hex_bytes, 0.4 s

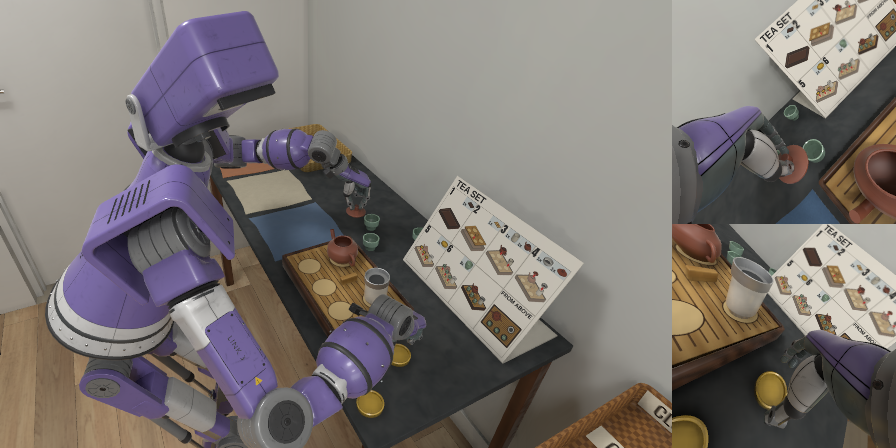R 179 829 670, 0 100 0, 62 0 78, 76, tips 15 1 124, 24 92 126, 6 93 126, -10 40 66. L 86 728 1107, 0 100 0, -98 0 -22, 2, tips 15 -35 124, 16 -60 125, 7 -45 65, -10 -42 57. Base. Camera 1636, 2 59 81, 100 -3 0

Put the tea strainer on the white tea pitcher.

8008008008008008003568008008008008008008008008008008008009E49277DE7F97E199DFFF800800800800800800800800800800800800800800800
